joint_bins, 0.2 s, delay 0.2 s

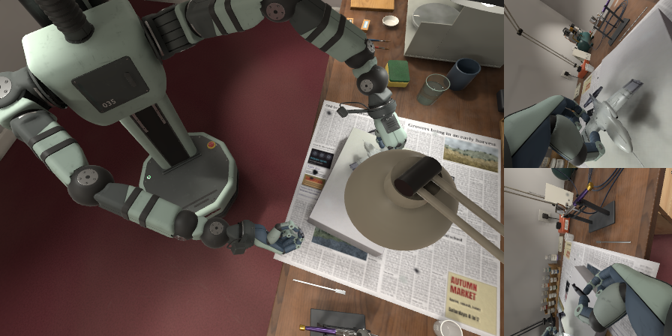R joints 80 -10 69 37 -6 -12 57, 653 235 879, 11 96 24, 64 12 -76, 0, tips 14 28 90, 16 44 92, 6 38 53, -8 36 47. L joints 126 38 -27 68 -34 -7 -41, 586 554 847, 22 17 -96, -96 18 -19, 11, tips 15 -22 91, 15 -54 92, 5 -37 57, -8 -35 51. Torso joints 620. Camera 744 114 1522, -41 14 -90, 48 87 -9

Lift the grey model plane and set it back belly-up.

132 132 127 139 130 137 128 0 128 128 128 128 128 128 128 128 128 128 128 128 138 127 127 139 124 137 125 0 128 128 128 128 128 128 128 128 128 128 128 128 128
